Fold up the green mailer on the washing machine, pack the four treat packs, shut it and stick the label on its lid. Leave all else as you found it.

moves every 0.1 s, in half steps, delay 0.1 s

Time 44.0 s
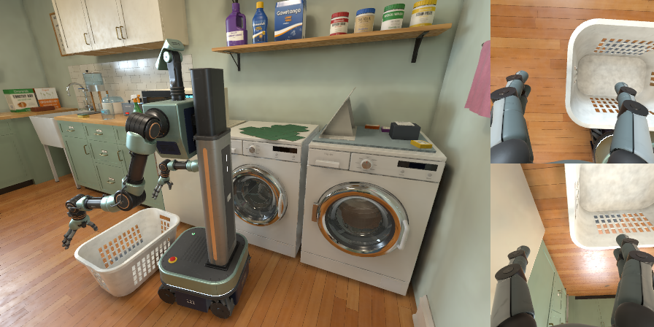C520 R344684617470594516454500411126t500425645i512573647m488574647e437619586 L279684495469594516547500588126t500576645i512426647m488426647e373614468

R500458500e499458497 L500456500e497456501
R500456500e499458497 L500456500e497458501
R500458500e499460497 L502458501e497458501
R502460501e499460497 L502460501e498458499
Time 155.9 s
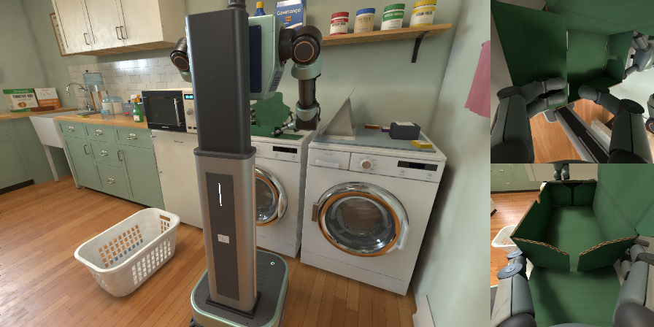C520 R549576606422541548552497586126t500423645i512582642m488577645e567541504 L507563624552583479568445451016t500517629i512484631m488484631e454528562

Ri500501500m500497502 L503504492m500494504
Rt500503501i500501500m500495502 L499498496t500501500i500499500m500493504
Rt500505503i500498501m500493503 L496492499t500503500i500497500m500492503
Rt500504502 L492484506t500501500i500499500m500495502
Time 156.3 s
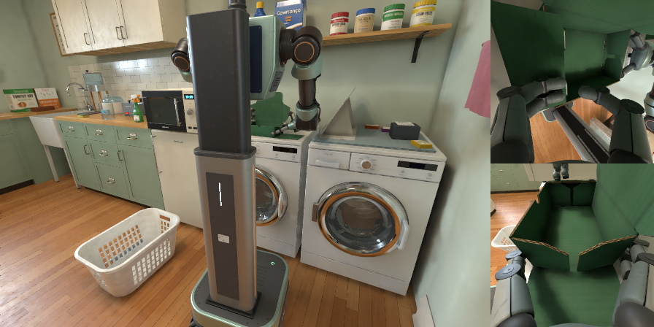C520 R549576606422540548552497586126t500424644i512583641m488577645e567542504 L507562624553582477567443452018t500518629i512484631m488481633e453528562

Rt500512504i500493503m500489504 L489478509502500494500t500504500i500496500m500493500
Rt500521506i500487505m500482506 L487478508t500501500i500499500m500502497
Rt500525506i500484505m500477506 L487482508t500506500i500494500m500499496
Ri500487504m500476506 L488484511t500502500i500498500m500504497
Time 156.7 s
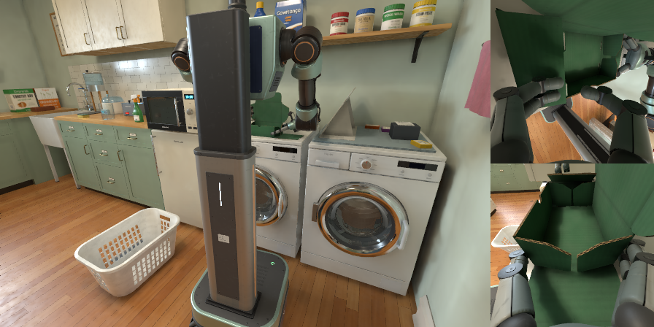C520 R549576606422540548551497586126t500428646i512577644m488576646e567542503 L505558626555580477565442452025t500520629i512481631m488476633e451527564

Ri500488504 L487490513502500501500t500507500i500493499m500496498
Rt500518504i500491504m500481506 L487494515t500502501i500498500m500500499
Rt500514503i500495503m500484505 L487496515504500499500t500507501i500493500m500494500
Rt500509503i500498502m500488505 L485496514t500502500i500498500m500498500
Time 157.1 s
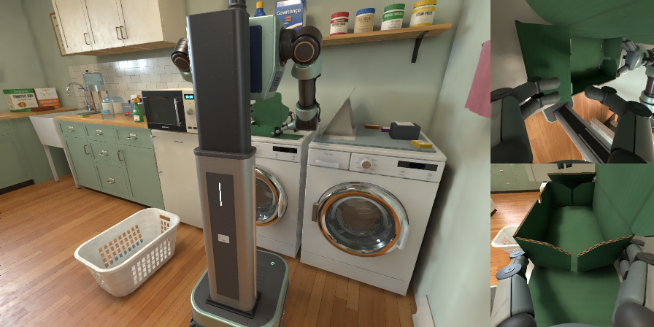C520 R549576606422540548551497586126t500428646i512576644m488575646e567542503 L502556630555581478565442451033t500526630i512476630m488476630e450525566

Rt500506502i500499501m500490504 L488500511502500501500t500507501i500493500m500493500
Rt500504501i500500501m500491503 L493506508501500503500t500502499i500498500m500498500
Rt500509503i500496502m500486505 L494510506t500505501i500493503m500493503
Rt500513504i500492503m500483505 L494510504501500503500t500504502i500497501m500496501
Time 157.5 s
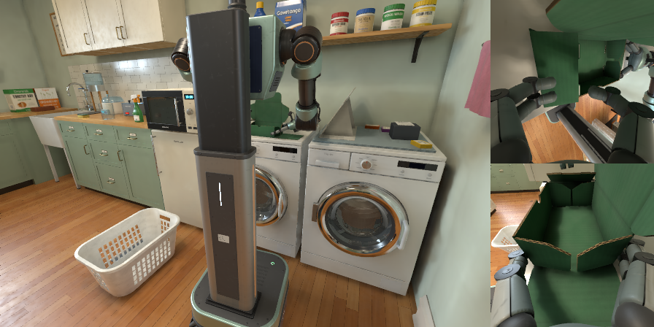C520 R549576606422540548552496586126t500427645i512579644m488576646e567542503 L500557632554581479566444450043t500531630i512471631m488471631e449523568

Rm500484505 L503504499500500500500t500505504i500495504m500495504
Ri500495502 L518492489499500496500t500503502i500498501m500498501
L529480482496500492500i500497503m500497503
Rt500509503i500499501m500489504 L532474481493502489500t500501501i500499500m500499500
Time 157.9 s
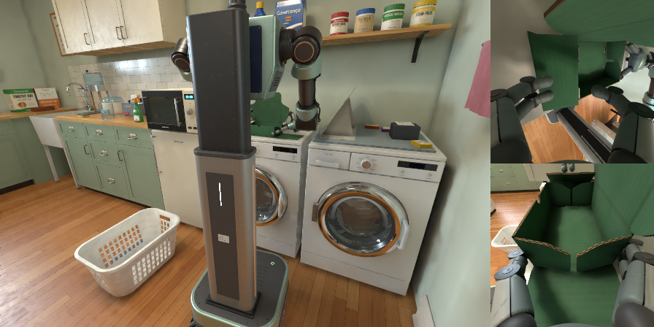C520 R549576606422540548551496586126t500427645i512576644m488575646e567542503 L502557632556580479565442450053t500536633i512466634m488466634e449523568

Ri500498501m500488504 L532476481494502487500t500500499
Rt500513504i500495502m500485505 L534482482494502485500t500499500i500501499m500501499
L534490480496502486500t500498498i500501500m500501500
L534496482498502487500t500496498i500503500m500503500
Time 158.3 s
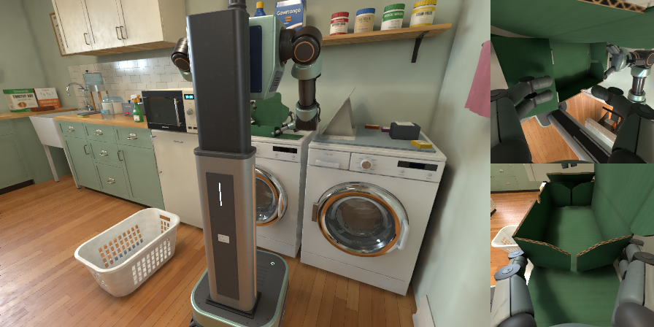C520 R549576606422540548551496586126t500427645i512577644m488575646e567542503 L510553628563574474558434452053t500535633i512465634m488465634e451523567

Rt500512504 L524502485504508487500t500497497i500504497m500504497
L512506489515518486500t500497500i500503499m500503499
L504508493521524488500t500494499i500505498m500506498
L502510494523526489500t500498499i500503498m500503498
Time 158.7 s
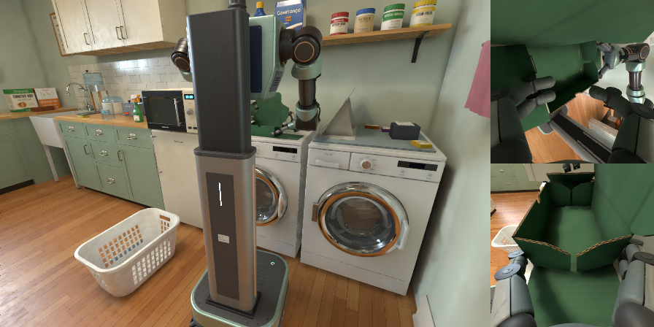C520 R549576606422540548551496586126t500427645i512577644m488575646e567542503 L514554626567569473547432443046t500532631i512469632m488469632e453525566

L497508497528534491500
L493510496535544495500t500496499i500502499m500502499
Rt500513504m500484505 L492508497541548497500t500494499i500503499m500503499
L492508497543552497500t500490497i500506498m500506498
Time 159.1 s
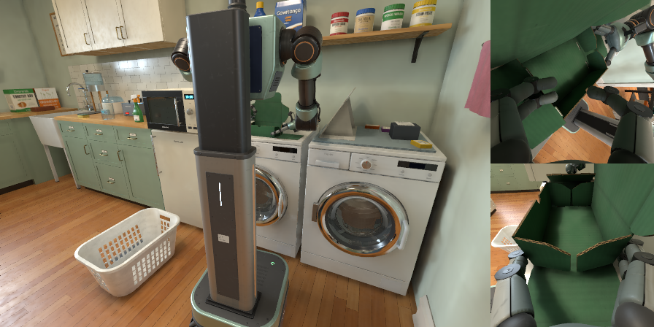C520 R549576606422540548551496586126t500427645i512577644m488575646e567542503 L513557625563572471523446419038t500528629i512472631m488473630e454524566

L491508497543552497500t500490496i500508497m500508497
L491508497540552499500t500491496i500507497m500507497
L492508499540552499500t500505502i500499501m500499501
L491506501542552499500t500509504i500496503m500496503
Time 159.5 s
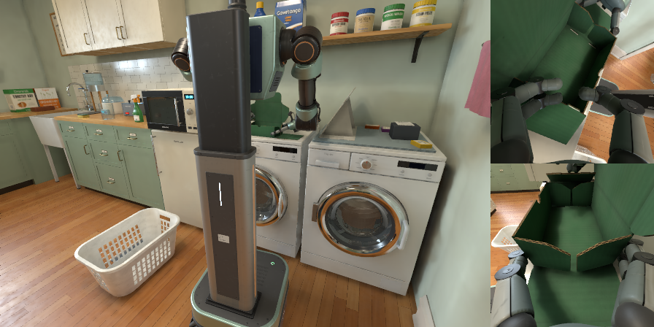C520 R549576606422540548551496586126t500427645i512577644m488575646e567542503 L511559625553580472487475404019t500517626i512480628m488480628e456523566

L491504501539534498500m500495503
L495498503529510495500
L494494504526496492500
L496494505524490491500t500499500i500501500m500501500
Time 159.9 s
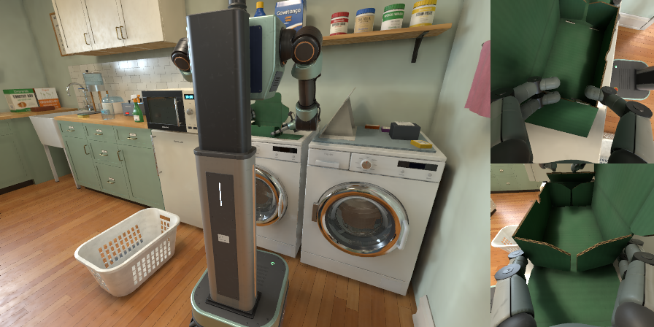C520 R549576606422540548551496586126t500427645i512577644m488575646e567542503 L510560627550585484468501405033t500526630i512476631m488476631e456527563

L494498504508478494500t500501500i500498500m500498500
L492502506485458499500t500499500i500500499m500500501
L489504509472444501500t500503500i500497500m500497500
L487508508468442502500t500501500i500499500m500499500
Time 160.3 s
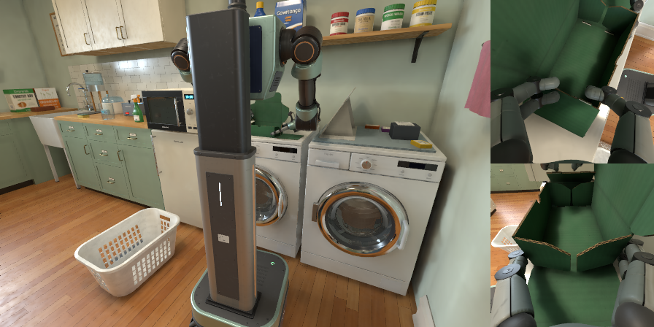C520 R549576606422540548551496586126t500427645i512577644m488575646e567542503 L509560629554584496491501400034t500526630i512475630m488475631e453532558

L486508504465442503500t500503500i500497500m500498500
L489506503465444505500
L489506501463444504500
L491506497463446504500m500499500
